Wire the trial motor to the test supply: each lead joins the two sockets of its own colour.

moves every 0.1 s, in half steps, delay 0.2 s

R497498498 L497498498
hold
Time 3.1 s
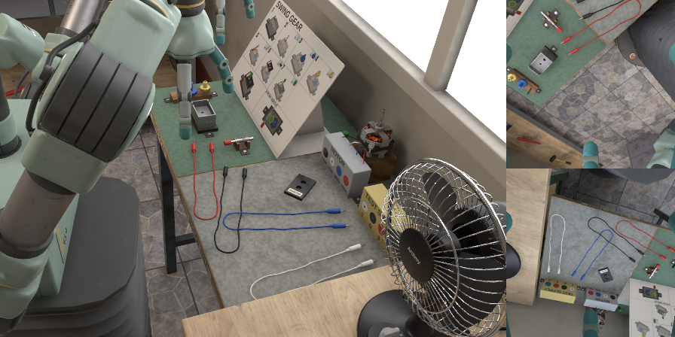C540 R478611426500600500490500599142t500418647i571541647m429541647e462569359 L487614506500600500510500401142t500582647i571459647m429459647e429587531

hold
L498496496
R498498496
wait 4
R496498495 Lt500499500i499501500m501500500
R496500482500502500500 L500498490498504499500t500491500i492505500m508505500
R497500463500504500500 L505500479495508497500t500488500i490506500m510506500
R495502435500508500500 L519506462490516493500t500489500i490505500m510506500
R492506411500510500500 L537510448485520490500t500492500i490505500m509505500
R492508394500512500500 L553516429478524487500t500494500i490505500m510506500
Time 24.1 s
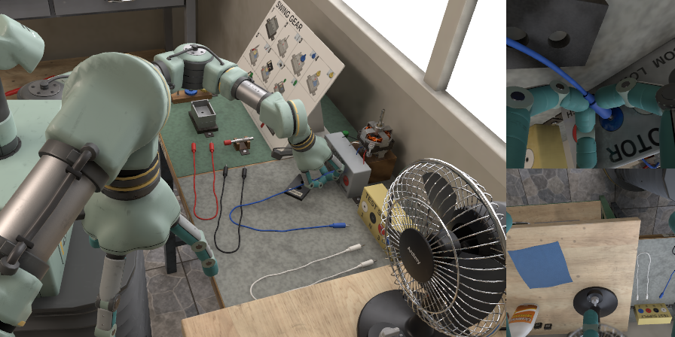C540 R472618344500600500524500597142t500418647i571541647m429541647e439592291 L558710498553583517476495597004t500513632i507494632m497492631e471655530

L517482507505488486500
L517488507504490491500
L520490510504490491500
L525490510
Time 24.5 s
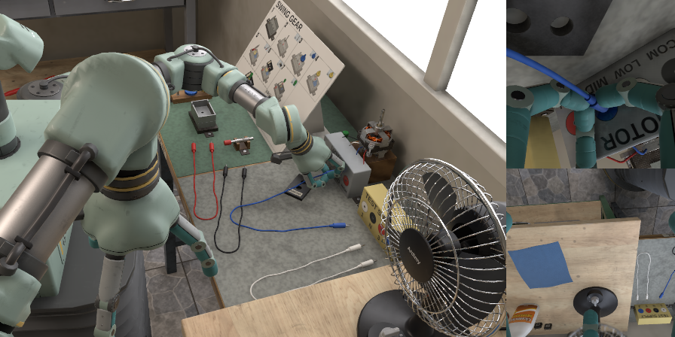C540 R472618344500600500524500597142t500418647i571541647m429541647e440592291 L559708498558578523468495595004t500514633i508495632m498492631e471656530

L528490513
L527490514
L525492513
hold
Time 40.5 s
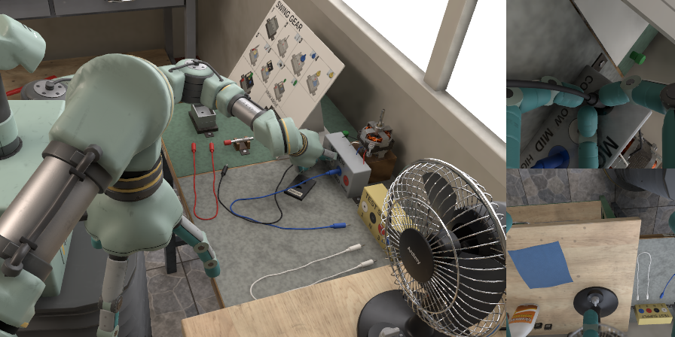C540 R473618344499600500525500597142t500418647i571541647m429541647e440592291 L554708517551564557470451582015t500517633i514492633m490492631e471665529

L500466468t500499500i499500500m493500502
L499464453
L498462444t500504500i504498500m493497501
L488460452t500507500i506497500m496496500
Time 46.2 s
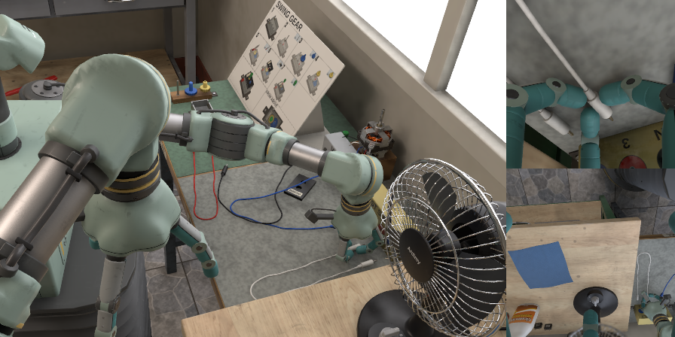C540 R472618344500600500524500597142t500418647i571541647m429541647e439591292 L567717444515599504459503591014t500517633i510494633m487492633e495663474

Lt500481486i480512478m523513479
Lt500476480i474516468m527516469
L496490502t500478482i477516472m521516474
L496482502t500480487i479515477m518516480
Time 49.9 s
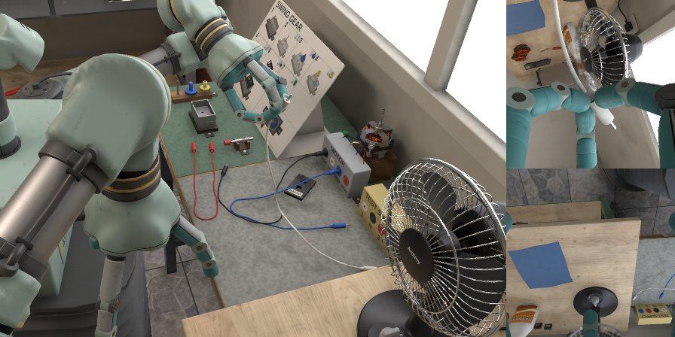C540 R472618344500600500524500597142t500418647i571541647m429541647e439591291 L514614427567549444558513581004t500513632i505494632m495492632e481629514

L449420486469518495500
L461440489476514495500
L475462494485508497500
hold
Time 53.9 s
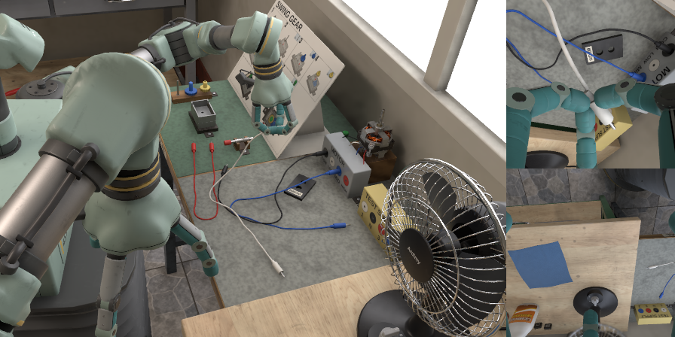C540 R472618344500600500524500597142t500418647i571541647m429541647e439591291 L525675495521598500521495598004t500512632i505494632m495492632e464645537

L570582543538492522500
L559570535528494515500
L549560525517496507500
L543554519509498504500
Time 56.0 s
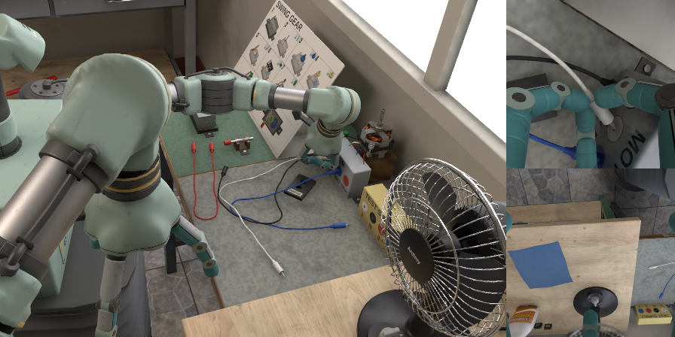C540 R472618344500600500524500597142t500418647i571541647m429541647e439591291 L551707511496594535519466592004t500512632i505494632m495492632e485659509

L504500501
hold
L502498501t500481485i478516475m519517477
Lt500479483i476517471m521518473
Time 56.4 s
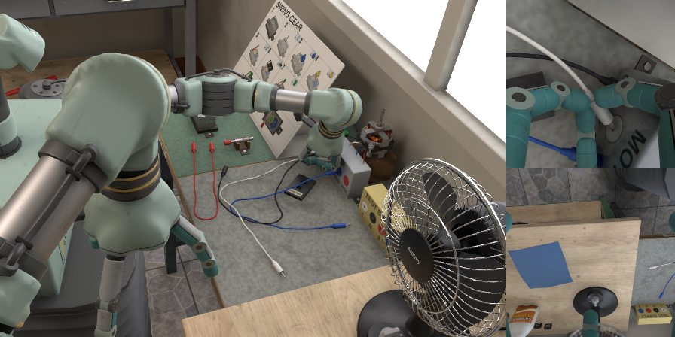C540 R472618344500600500524500597142t500418647i571541647m429541647e439591291 L552708511496594535519466592004t500512632i506494632m496492632e486659507

Lt500477480i474518467m523519469
Lt500476479i473518465m524520467
Lt500476480
L502498501500498497500
L504498498495490479500
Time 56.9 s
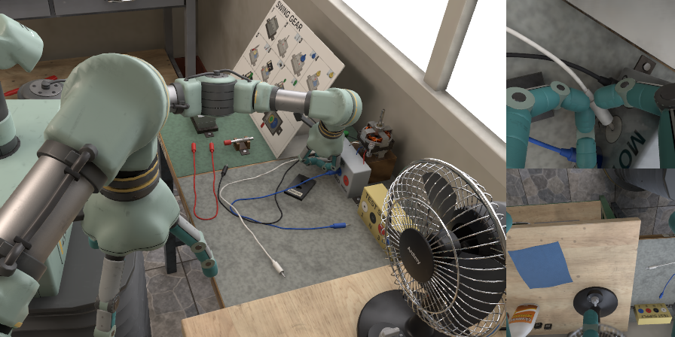C540 R472618344500600500524500597142t500418647i571541647m429541647e439591291 L552708511496594535519466592004t500512632i506494632m496492632e486659507

L505496496493482458500
L506496492490478441500
L505494489491478437500e443526580
L506492487492478435500i471518465
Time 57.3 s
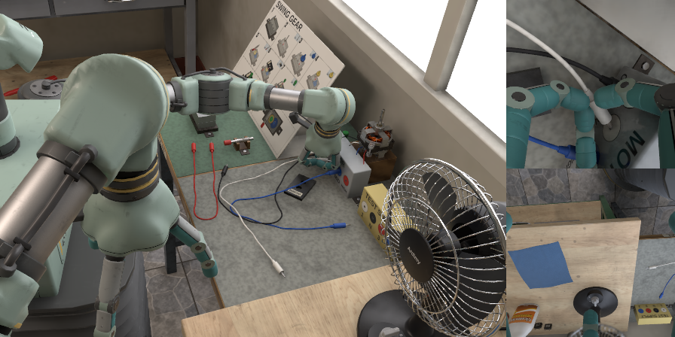C540 R472618344500600500524500597142t500418647i571541647m429541647e439591291 L553708511506594533509466594004t500512632i507494633m497492632e484661511

L508490486494478437500t500475479
L509492484496478436500m522520467
L509490484500478438500i469518464
L512486487502480450500
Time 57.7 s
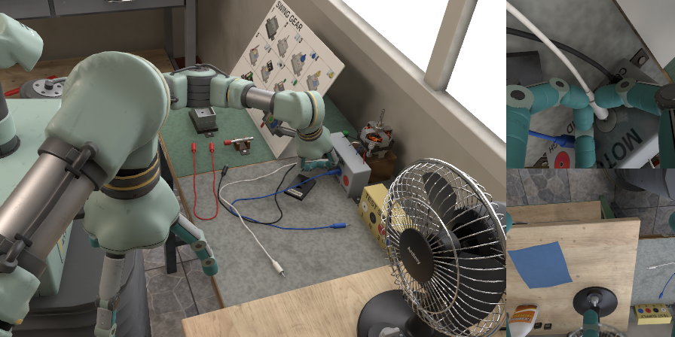C540 R472618344500600500524500597142t500418647i571541647m429541647e439591291 L554709509534588533487470595005t500513633i509495633m499492632e474666524

L514482490503486465500
L518482496503488478500
L519490501505490486500
L520492507504492488500
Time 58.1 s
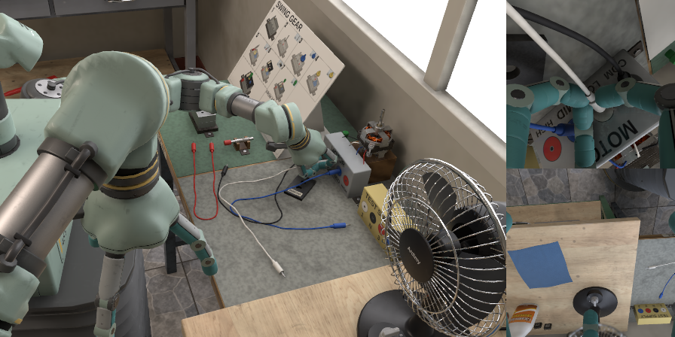C540 R472618344500600500524500597142t500418647i571541647m429541647e439591291 L555708508551577538470475592005t500513633i509496633m500492632e469671528

L522494511504494491500
L524494512
L521496512
L521494512
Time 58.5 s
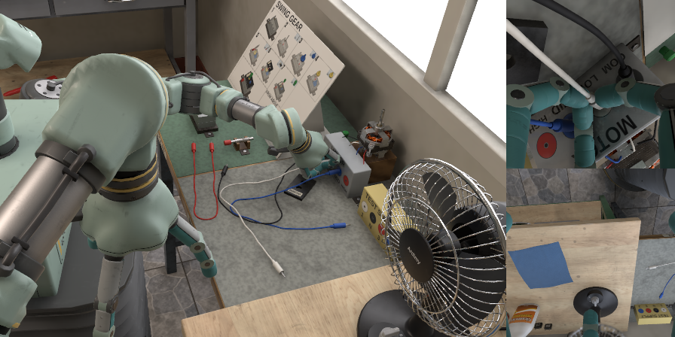C540 R472618344500600500524500597142t500418647i571541647m429541647e439591291 L557707508553574542464475590005t500513633i509496633m500492632e470672526

Lt500474478
L518494513
hold
hold
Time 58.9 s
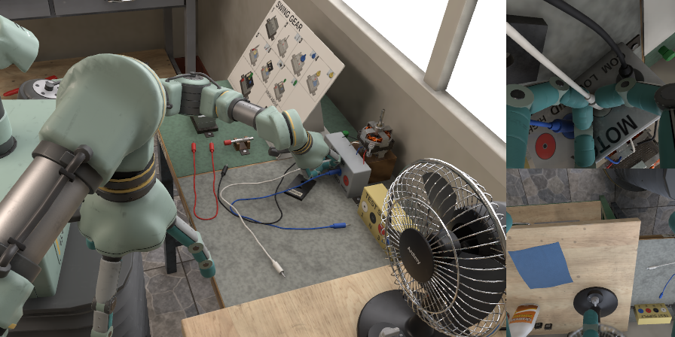C540 R472618344500600500524500597142t500418647i571541647m429541647e439591292 L557708508553574542463475590005t500513633i509496633m501492632e471672525

L512494511501500496500t500476480i470516469m519516471
L506494509t500486489i482509484m509509485
L501494506502502494500t500499498i499500497m493500498
L498494506502502494500t500504500i505496500m487496501
L495494504503502492500t500505501i506496502
L492494501503502492500i505496502m489498503
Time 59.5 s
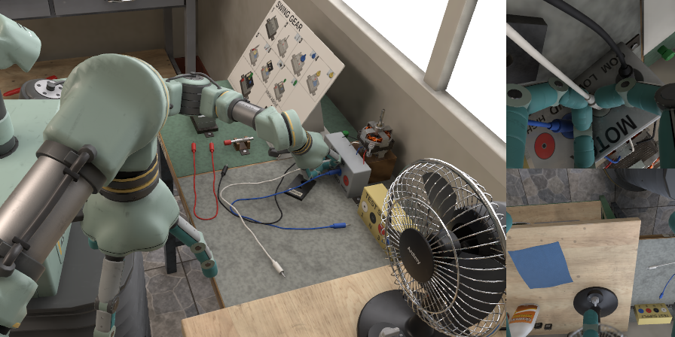C540 R472618344500600500524500597142t500418647i571541647m429541647e440591292 L557707508554573543463475589006t500513632i510495631m500491631e470673526

L487484498t500502500i504498501m489499503
L481472492t500503500i503498500m487498503
L478464489501500498500t500507500i506497500m483497502
L473460486t500506500m485499501
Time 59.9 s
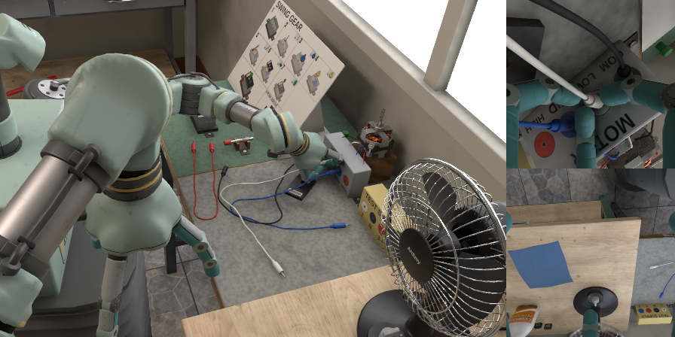C540 R473618344500600500524500597142t500418647i571541647m429541647e439591291 L557707508557570543463475590018t500518633i516491633m490489631e469673527

L468450480499500502500i503498500m496500500
L463438466495502507500m503501499
L479438441487504515500
L498448413480508525500
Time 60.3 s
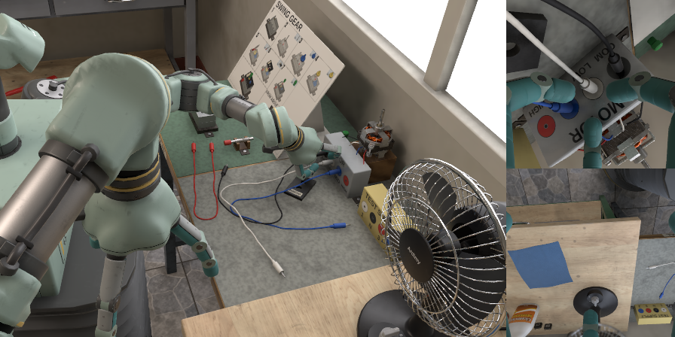C540 R472618344500600500524500597142t500418647i571541647m429541647e439591291 L553701506558569543463475590035t500524633i521488633m474488633e468671529

L522460393471510534500
L535472382468512538500m501500500
L537490382467512540500
L535508385468512541500
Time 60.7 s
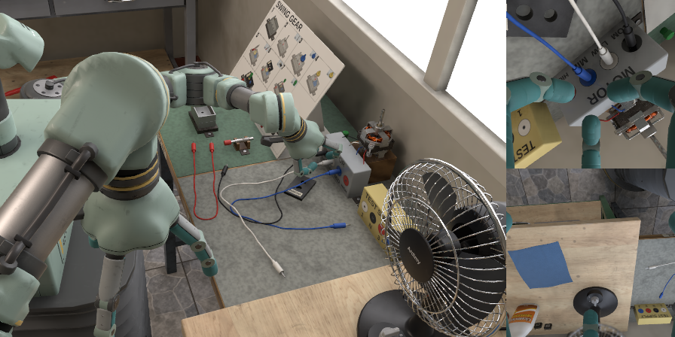C540 R472618344500600500524500597142t500418647i571541647m429541647e439591291 L551693494551579534469480593033t500524633i521488633m478488633e475664523

L527530397469510540500
L522548410473508537500
L514562429478506534500
L509570443482506529500
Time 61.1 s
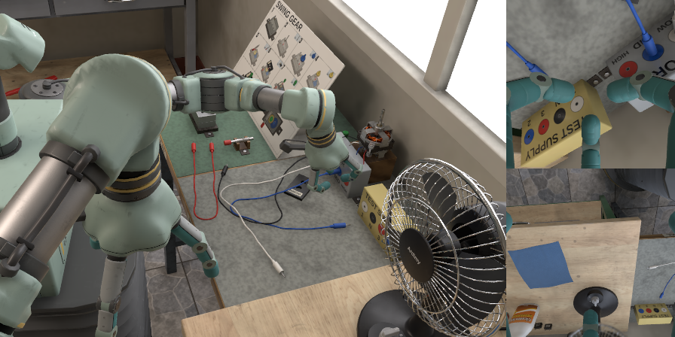C540 R473618344500600500524500597142t500418647i571541647m429541647e439591291 L557694475532593516478491597032t500524633i521488633m479488633e486659508

L505560459487504522500
L501546471490502517500
L498524486
L496510495
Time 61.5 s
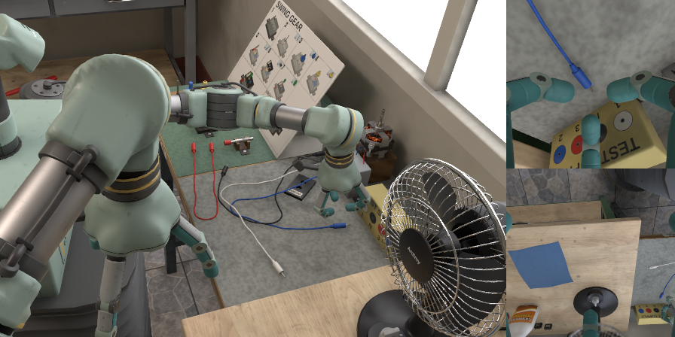C540 R473618344500600500524500597142t500418647i571541647m429541647e439591291 L559705463515599504482498598032t500524633i521488633m479488633e491662496

hold
hold
hold
hold
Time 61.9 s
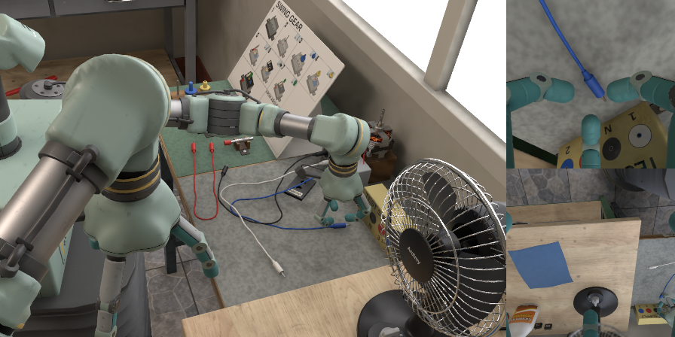C540 R472618344500600500524500597142t500418647i571541647m429541647e439591291 L559708461510599502483500598032t500524633i521488633m479488633e491663493

hold
L498510499500502500500
L500526497
L500538497
L501542498
L499534502
L499524502
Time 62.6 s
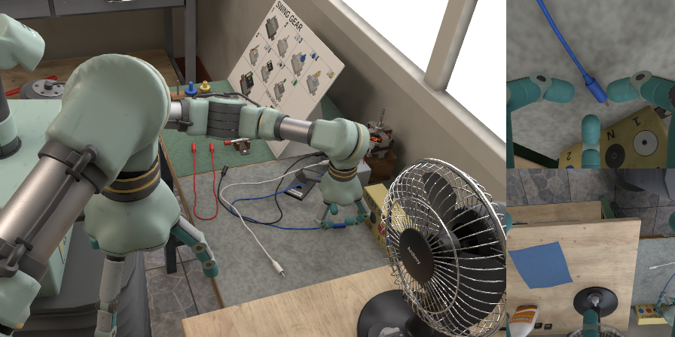C540 R472618344500600500524500597142t500418647i571541647m429541647e439591291 L559712461510599502483500599032t500524633i521488633m479488633e491665492

hold
hold
hold
Lt500496500i497502500m504502500
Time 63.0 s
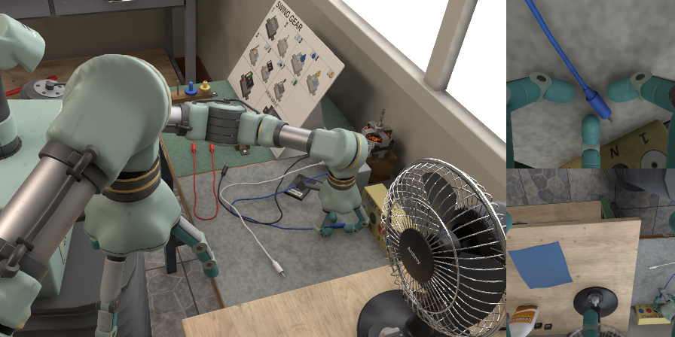C540 R472618344500600500524500597142t500418647i571541647m429541647e439591291 L560717461510599502483500599032t500524633i521488632m479488633e491667491

Lt500495500i496503500
Lm504502500
Lt500496500i496503500m504502500
Lt500497500i496502500m504502500
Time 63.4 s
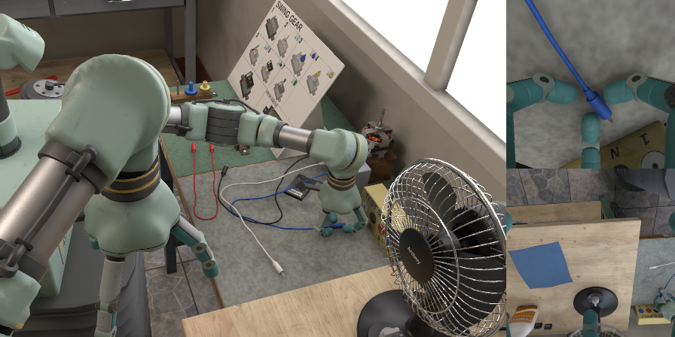C540 R472618344500600500524500597142t500418647i571541647m429541647e439591291 L560717461510599502483500599027t500521633i519489632m481489633e491668491

Lt500497500i496502501m504503500
Lt500496500i496502501m504503500
Lt500496500i496502500m504503500
Lt500501500i496503500m500500499
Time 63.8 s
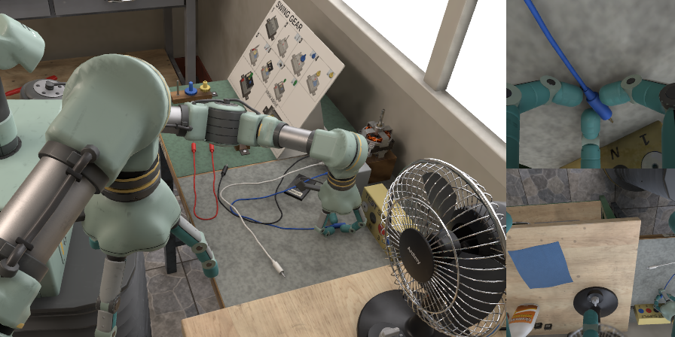C540 R472618344500600500524500597142t500418647i571541647m429541647e439591291 L560717461510599502483500599017t500517633i514492632m486492633e491668491

Lt500500499i500501499m501501499
Lt500490493i489507491m513508490
Lt500480486i479512479m523514479
Lt500476480i474515471m527517469
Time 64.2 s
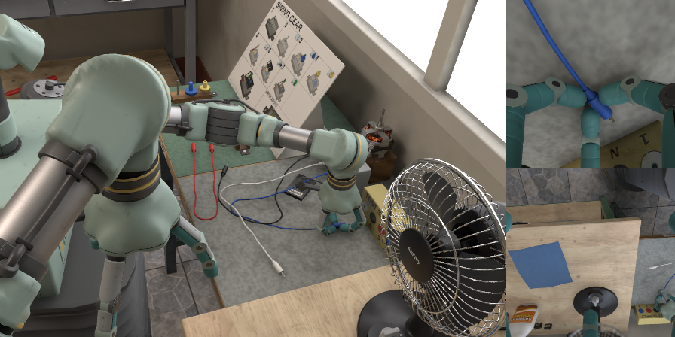C540 R472618344500600500524500597142t500418647i571541647m429541647e439591291 L560717461510599502483500599013t500516633i511494632m487492632e491668491

L497490500t500478482i477516474m522517473
L497482500t500481486i480516479m518517479
L497472500t500484490i483513483m516514483
L496466502i482513483m517514482
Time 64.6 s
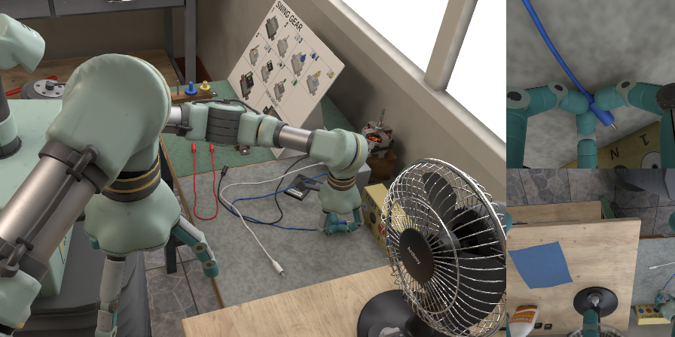C540 R472618344500600500524500597142t500418647i571541647m429541647e439591291 L560717461510599502483500599005t500513630i507493630m495492630e491668491

L496462502t500483489i482513482
L496464502
L497472500
hold
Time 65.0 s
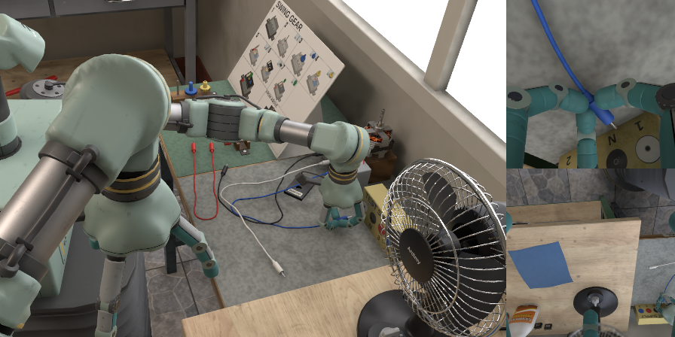C540 R472618344500600500524500597142t500418647i571541647m429541647e439591291 L560712461510599502483500599005t500512631i507493631m495492631e491665491

hold
hold
hold
hold
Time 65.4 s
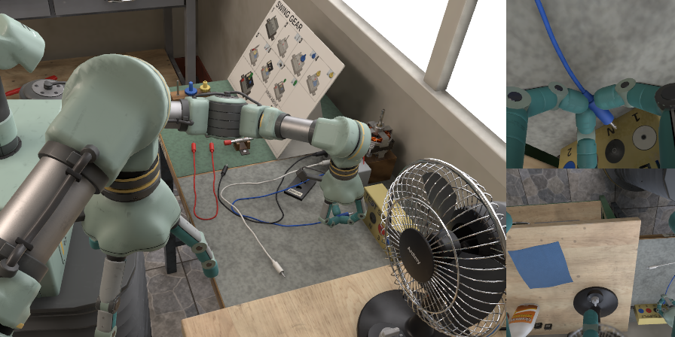C540 R472618344500600500524500597142t500418647i571541647m429541647e439591291 L560709461510599502483500599005t500512631i507493631m495492631e492663491

hold
L495486494500502497500
L494472484500506493500
L498454462503510485500
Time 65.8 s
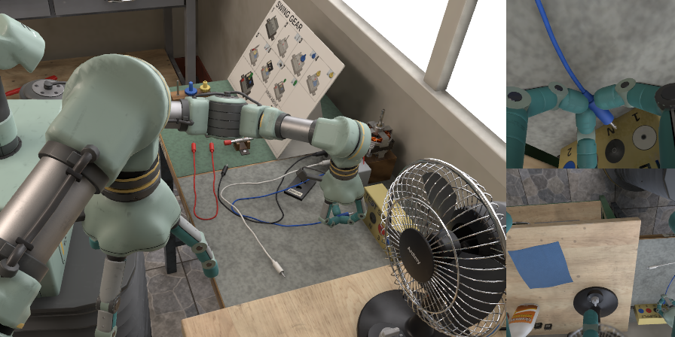C540 R472618344500600500524500597142t500418647i571541647m429541647e439591291 L560709461510599502483500599005t500512631i507493631m495492631e492663491

L506446440505514476500
L522460417507518473500
L541486409507518473500
L551514421506516477500
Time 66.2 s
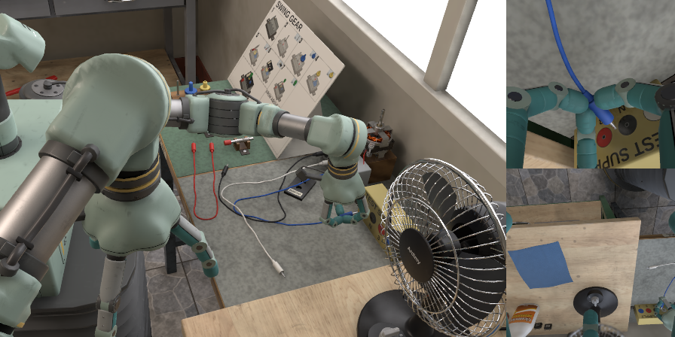C540 R472618344500600500524500597142t500418647i571541647m429541647e439591291 L561703454519598503489499599005t500512631i507493631m495492631e492661491

L554532445504510483500
L546538474503506490500t500481486i479515477m520516477
L535534493t500479484i477517474m522518473
L520522502501502496500t500477481i475518470m524519469
